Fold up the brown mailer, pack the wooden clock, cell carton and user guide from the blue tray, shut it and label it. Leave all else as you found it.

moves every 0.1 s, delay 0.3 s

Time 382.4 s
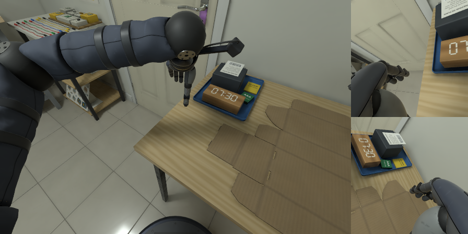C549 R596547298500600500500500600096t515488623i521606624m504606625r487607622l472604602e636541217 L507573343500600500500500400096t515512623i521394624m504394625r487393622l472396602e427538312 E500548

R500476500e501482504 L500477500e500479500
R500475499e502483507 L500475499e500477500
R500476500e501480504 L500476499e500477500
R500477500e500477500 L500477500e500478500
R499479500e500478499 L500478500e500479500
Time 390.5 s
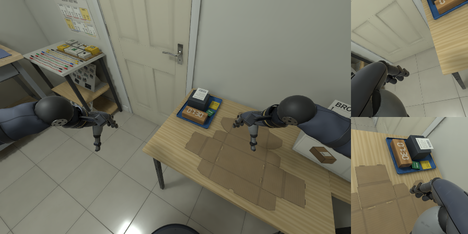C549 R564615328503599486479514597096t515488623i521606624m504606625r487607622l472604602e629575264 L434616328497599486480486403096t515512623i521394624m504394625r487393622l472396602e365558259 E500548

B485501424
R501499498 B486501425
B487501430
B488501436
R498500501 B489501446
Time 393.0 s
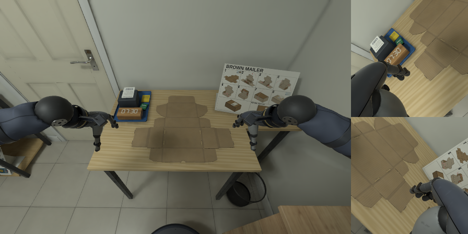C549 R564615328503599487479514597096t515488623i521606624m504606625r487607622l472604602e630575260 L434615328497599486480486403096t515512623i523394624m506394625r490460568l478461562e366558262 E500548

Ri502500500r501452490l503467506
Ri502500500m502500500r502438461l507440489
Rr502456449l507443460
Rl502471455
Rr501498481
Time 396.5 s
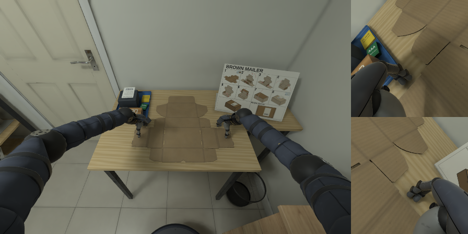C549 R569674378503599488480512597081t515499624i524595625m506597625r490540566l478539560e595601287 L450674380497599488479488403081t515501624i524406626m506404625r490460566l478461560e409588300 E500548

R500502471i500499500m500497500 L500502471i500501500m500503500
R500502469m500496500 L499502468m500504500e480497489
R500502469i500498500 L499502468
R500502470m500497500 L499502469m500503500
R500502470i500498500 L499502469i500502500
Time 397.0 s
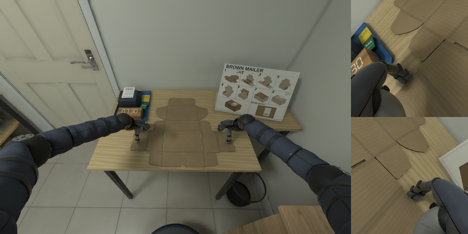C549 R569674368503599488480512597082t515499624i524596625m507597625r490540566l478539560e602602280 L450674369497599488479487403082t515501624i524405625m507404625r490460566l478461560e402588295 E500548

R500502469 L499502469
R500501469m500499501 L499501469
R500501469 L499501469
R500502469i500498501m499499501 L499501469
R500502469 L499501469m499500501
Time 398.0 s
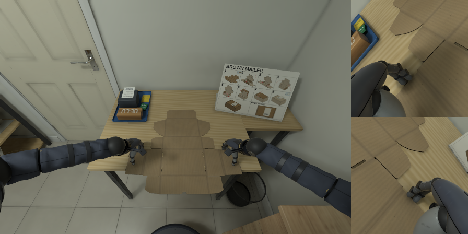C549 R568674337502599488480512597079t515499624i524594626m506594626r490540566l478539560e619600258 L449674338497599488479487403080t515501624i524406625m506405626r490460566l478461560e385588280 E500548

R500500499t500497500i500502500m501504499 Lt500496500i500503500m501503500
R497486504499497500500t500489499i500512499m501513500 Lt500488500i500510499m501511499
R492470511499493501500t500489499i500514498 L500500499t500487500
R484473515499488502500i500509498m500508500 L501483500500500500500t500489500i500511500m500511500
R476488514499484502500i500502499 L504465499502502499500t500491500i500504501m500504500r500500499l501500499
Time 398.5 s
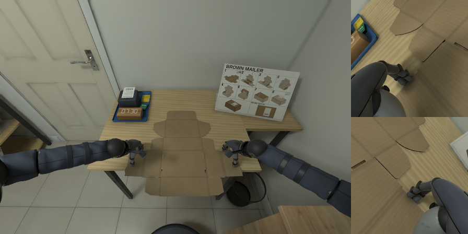C549 R568672337502599487478513597088t515495624i524598626m507598625r490540566l478539560e619599258 L449674337497599487479487403072t515496624i524409626m506410626r490460566l478461560e385588280 E500548

R472498512500482503500 L511469488506505496500t501476496i499512499m500512498r500500497l501500497
R472501512500481504500i500499500 L517485474510508494500t499500500i500502500m500501500r501500500l501500500
R473501512500481504500 L521497465512510493500r500500501l500500501
R473501512500481504500 L522500464513511493500m500496501
R473501512500482503500 L523501464513511493500t500505500e493512476
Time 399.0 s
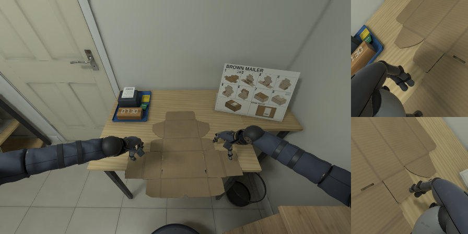C549 R556666344502599487451512586096t515488623i524606624m507606625r490540566l478539560e615598268 L454663332501600496472496404034t516474623i523424625m506425624r490460564l479461558e380585275 E500548

R472501512500482503500 L522501465513511493500
R472501512500481503500 L522501465512511493500
R473502512500481504500 L522501465512511493500
R473501512501481504500 L522501465513511492500
R473501512501481504500 L521501465513511492500e501515474
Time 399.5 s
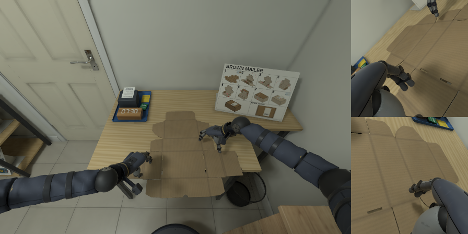C549 R541666351500599487424509564096t515488623i524606624m507606625r490540566l478539560e604601279 L466664314515597518454522414050t515486624i524421626m506421625r490460566l479461560e376592262 E500548

R472501512500481503500 L521501466513511493500
R473502513500482503500 L523502467513510493500
R473507513500482503500 L527510471511509493500
R475512511500483503500 L532519477509508495500
R483516507501488502500 L534527491506505497500e527531499
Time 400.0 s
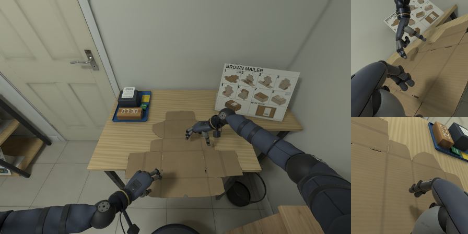C549 R526667358498599486406503534096t515488623i524606624m507606625r490540566l478539560e587602291 L479664296532588535444547432050t515486624i524421626m506421625r490460566l479461560e377600248 E500548

R494519503 L533529504e531529508
R501519500 L527520516
R502514499 L520507522
R501509499 L510501517
Rm499500501 L503500508
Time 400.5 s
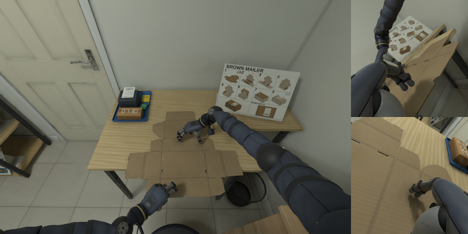C549 R519675361497599487401499517096t515488623i524606624m507606625r490540566l478539560e571602297 L496676294540583540441556441050t515486624i524421626m506421625r490460566l479461560e391615247 E500548

Lt498496500
R501508498
Lt497494501
L499499504
Lt497492500
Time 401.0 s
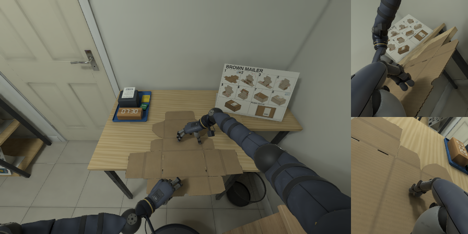C549 R519676362495599488402497518096t515488623i524606624m506606624r490540566l478539560e571603298 L498676298539583540442556441054t517490624i524421626m506421625r490460566l479461560e393617250 E500548

Rm500500502 L499496506t496492500
L500479511499500502500t496491499
Rm500499502 L500461516498500503500e488483523
L500452518497500503500t496492499e487478532
Rm501496501 L500451519497501504500t495492499e490476535
Rm501495501 L500453523496501504500e493475536
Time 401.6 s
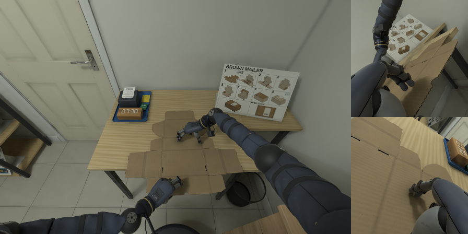C549 R519676362495599488402497518096t515488623i524606624m506609625r490540566l478539560e571603298 L498673299539584539441555441052t516488625i524421626m506421625r490460566l479461560e392616251 E500548

L500455526496501504500e496472538
Rm502494502 L501458530497501504500
Rm502494502 L501460533496500505500t498497500
Rm502493502 L501464537496500504500t499498500
Rt500502500 L501467540496501504500t500499500
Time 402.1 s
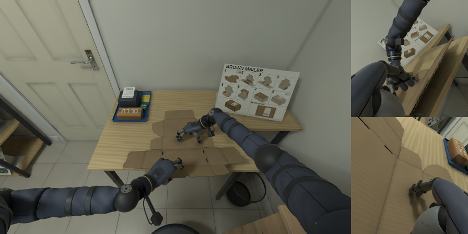C549 R518675362495599488402497518096t515487623i524606624m505609625r490540566l478539560e571603297 L499646309533588533438547437047t513482624i524421626m506421625r490460566l479461560e388600272 E500548

Rm502492502 L500472543496501504500t501500500e506463533
L501476542497500504500t502500500e508465529
Rt500502501m502492502 L501486527498500502500t502500500
L500494510t501500500
Rm501491502
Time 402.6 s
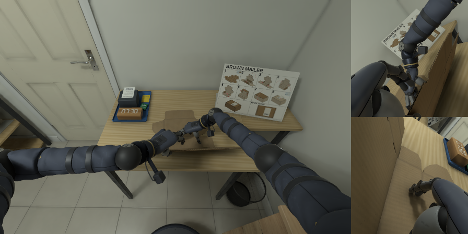C549 R518675362495599488402497518096t515487622i524606624m506608625r490540566l478539560e571602297 L499628329526593527434537435048t513483624i524421626m506421625r490460566l479461560e391583290 E500548

hold
Rm502490503 L500501501t500500501
hold
Rt500503501m502489503
Lt499499500
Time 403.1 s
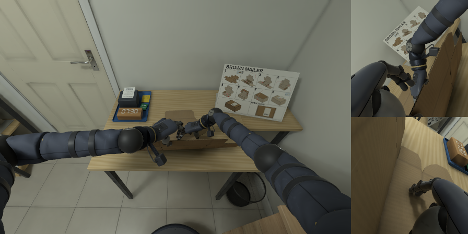C549 R518676362495599488402497518096t515487623i524606624m506608625r490540566l478539560e571603297 L499626334526593526434536434049t515485625i524421626m506421625r490460566l479461560e391581291 E500548

Rt499503500 Lt499499499
Rt499502500m502489502
hold
Rm502488501
Rt500501499 Lt498499500
Rt499499499 L501501502
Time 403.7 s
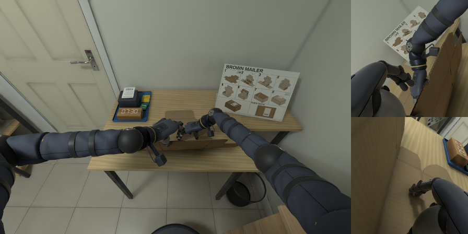C549 R518676362495599489402497518096t515489623i524606624m506608625r490540566l478539560e571603297 L499626334525593526434536434050t516486624i524421626m506421625r490460566l479461560e391581291 E500548

Rt499496498m501489502
Rt499496499
Rt500499501
Rt501502502 Lt498499499
hold
Rm500489502 L500506491501500500500
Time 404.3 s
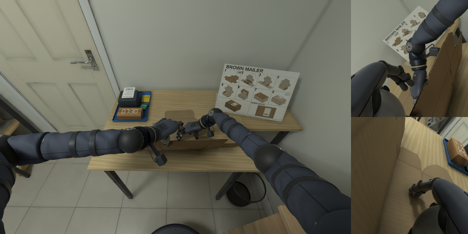C549 R518676362495599489402497518096t514485621i524606624m507606625r490540566l478539560e571603297 L499627334525593526434536434050t515486625i524421626m506421625r490460566l479461560e392582291 E500548

Rt501502501 L499515472502500498500
Rt501502501 L499524459503500496500t499499500
Rm500489503 L498529458504500496500e493534468
Rt500502501 L499534461504500496500e495532467
L499538466504500496500
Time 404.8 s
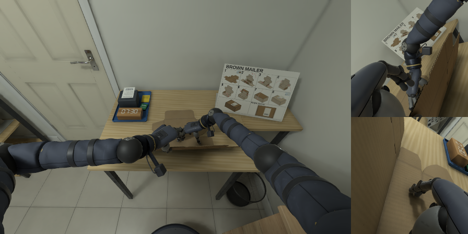C549 R518676362495599488402497518096t515487623i524606624m507606625r490540566l478539560e570603297 L499632324528592528435540435050t514485624i524421626m506421625r490460566l479461560e389590284 E500548

L500542470504500496500t500500501
L499544475504500496500
R505497496t500501500 L500547479503500496500t500501501e505525465
R506478494m500490502 L500548483503500497500t501501500e508523467
R510468487501499497500t500499500e541493491 L502548482504500497500e511523466
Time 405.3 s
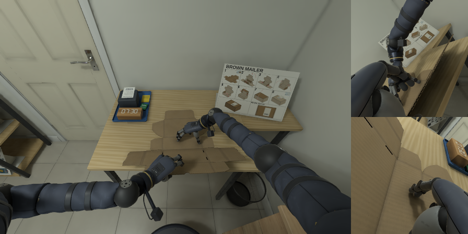C549 R518675362494599488402497518096t515488623i524606624m506606626r490540566l478539560e571603297 L498652306534587535439549438049t514485624i524421626m506421625r490460566l479461560e388606264 E500548

R518473472505499498500m500507498 L503547479504500497500e514523467
R524488458507498498500m500509498 L503536481503500498500
R525498455508498499500m500508498 L502517490
R519512466506498499500
R510528483
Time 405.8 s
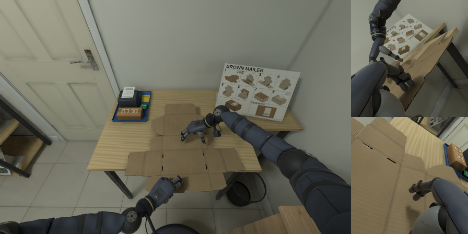C549 R525664351499600494401500516096t515488623i524606624m507602626r490540566l478539560e593602288 L499676296539583539441555441050t515486625i524421626m506421625r490460566l479461560e394618247 E500548

R503532495m500501500
R500524499500500500500
R500515500
R501514499
R501516499m499501500
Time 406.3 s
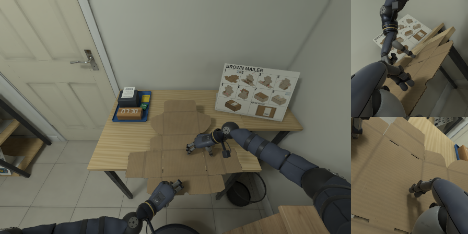C549 R531675341500600500401500514096t515488623i524606624m507606625r490540566l478539560e599606279 L499677295539583540441556441050t515486625i524421626m506421625r490460566l479461560e395618247 E500548

R501515499m498501501
hold
Rt500502501m498502502
hold
Rt500503501m497503502
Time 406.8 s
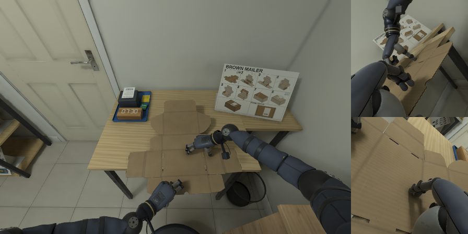C548 R530676343497600502401497514096t515486622i524606624m508605624r490540566l478539560e598607280 L499677296539583540441556441050t515486625i524421626m506421625r490460566l479461560e395618248 E500548

Rm497503502
Rt500503501 L499500503
Rt500504501m497503502
Rm497504502
hold
R501515499m496504502 L500501503
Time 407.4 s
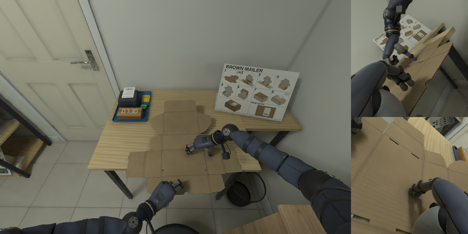C548 R530676343497600502401497514096t515487623i524606624m507605624r490540566l478539560e598607280 L499677296539583540441556441050t515486625i524421626m506421625r490460566l479461560e394618248 E500548

hold
Rt500504501m496504502
hold
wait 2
Rt500504501 L507496513500498500500
L512489522500496500500
